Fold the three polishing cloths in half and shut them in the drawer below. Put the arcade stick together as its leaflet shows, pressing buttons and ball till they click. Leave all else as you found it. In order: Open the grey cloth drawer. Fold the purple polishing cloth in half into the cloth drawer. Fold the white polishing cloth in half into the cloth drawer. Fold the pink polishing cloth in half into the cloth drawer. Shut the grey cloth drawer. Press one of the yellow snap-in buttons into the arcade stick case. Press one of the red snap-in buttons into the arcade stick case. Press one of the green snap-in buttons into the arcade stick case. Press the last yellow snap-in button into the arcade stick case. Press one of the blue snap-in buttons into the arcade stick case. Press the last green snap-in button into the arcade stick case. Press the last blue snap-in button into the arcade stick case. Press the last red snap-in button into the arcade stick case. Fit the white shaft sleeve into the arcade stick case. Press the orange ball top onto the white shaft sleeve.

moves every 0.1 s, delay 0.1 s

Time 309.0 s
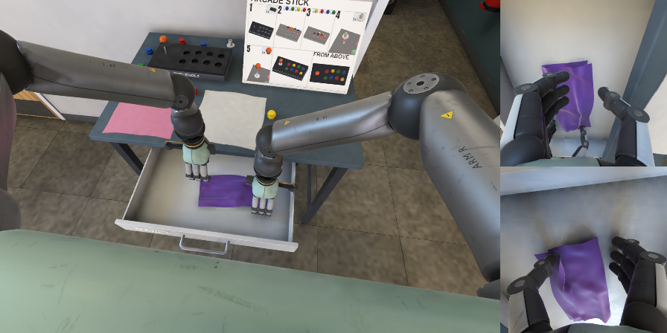C560 R512687325500600500485500401083t500449645i523550647m500550646r477549647e566566311 L463668345501600500515500599044t500532645i523470647m500470647r477469647e405554322 E508560

Ri500499500m500498500r500499500
R501497500496500501500t500504500i500496500m500495500r500496500
R502493502492500501500t500506500i500492500m500492500r500492500
R502493504489500502500t500509500i500490500m500490500r500490500
R501495505489500502500t500509500i500489500m500489500r500489500
R502497505490500501500t500508500i500488500m500488500r500488500
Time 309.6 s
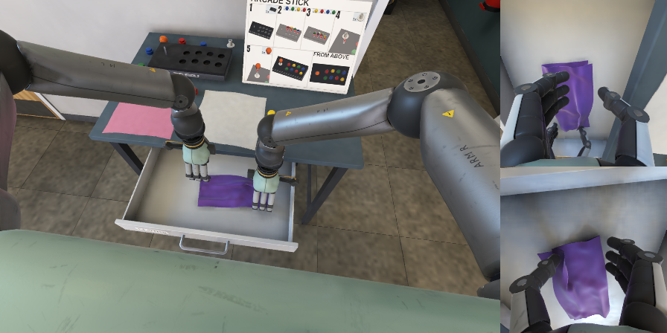C560 R512685327498599486485485402065t500457645i523540647m500539646r477540647e565566311 L463668345501600500515500599044t500532645i523470647m500470647r477469647e405554322 E508560

R502497505492500501500t500507500i500488500m500488500r500488500
R502498504495500501500t500508500i500488500m500489500r500489500
R502500503t500510500i500495500m500495500r500495500
R502500503t500511500i500495500m500496500r500496500
R501500504t500505499i500497499m500497499r500496499
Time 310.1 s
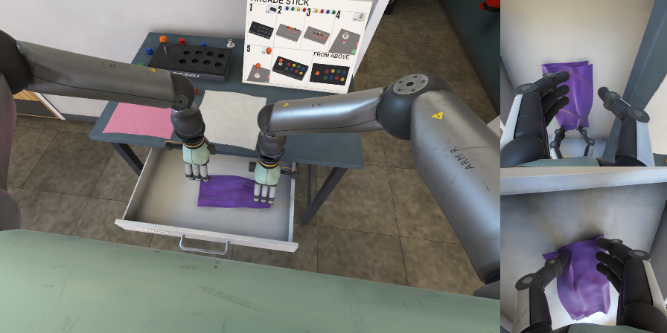C560 R513685329497597478485477404041t500468645i523527647m500527646r477527647e563567311 L463668345501600500515500599044t500532645i523470647m500470647r477469647e405554322 E508560

R501500503502500500500t500501500i500499500m500499500r500499500
R501501502504500500500t500502500i500499500m500499500r500499500
R501501501506500499500t500504500i500498500m500499500r500498500
R501502500508500499500t500514497i500493499m500494499r500493499
R501502499510500499500t500501500i500499500m500500501r500501500
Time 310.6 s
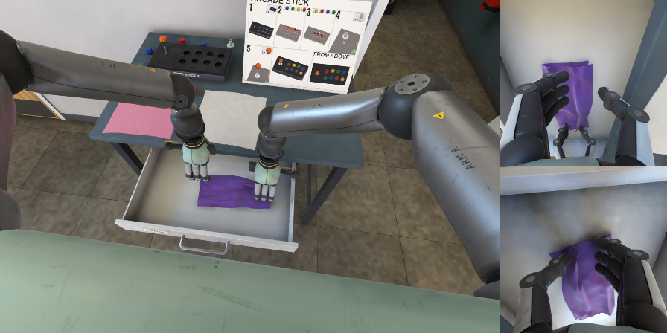C560 R513686331498599486485486402031t500474644i523524646m500524646r477523646e564567311 L463668345501600500515500599044t500532645i523470647m500470647r477469647e405554322 E508560

R500501497511500498500t500499500i500501500r500502500
R500501497512500498500t500496502m500503501
R500502497512500499500
R501503498508500499500i500501500
R501503498504500499500e502508498
